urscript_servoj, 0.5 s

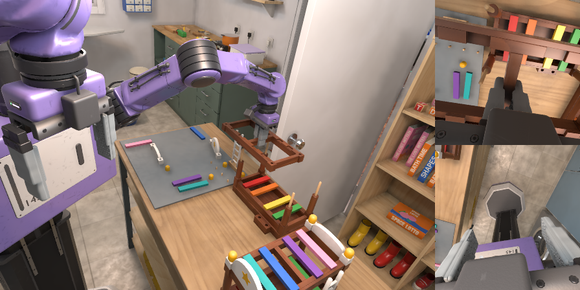R joints 153 31 75 97 97 130 -162, 348 -90 544, 0 0 -100, 0 -100 0, 94. L joints 129 2 -64 94 71 -78 5, 390 583 266, 0 0 -100, 87 -49 0, 13. Torso joints 806. Base. Camera 644 -273 793, -37 76 -54, 87 49 10
servoj([2.6658, 0.5466, 1.3086, 1.6904, 1.7007, 2.2729, -2.8286]) # right
rq_move(0) # right
servoj([2.2469, 0.0274, -1.1219, 1.6490, 1.2468, -1.3689, 0.0891]) # left
rq_move(219) # left
set_torso([0.806])
set_base([0.000, 0.000, 0.0000])

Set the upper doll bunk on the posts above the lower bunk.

servoj([2.6682, 0.5480, 1.3100, 1.6921, 1.7016, 2.2748, -2.8280]) # right
servoj([2.1274, 0.0514, -1.0148, 1.3807, 1.2713, -1.4180, 0.3329]) # left
rq_move(237) # left
set_base([0.000, 0.000, 0.0001])
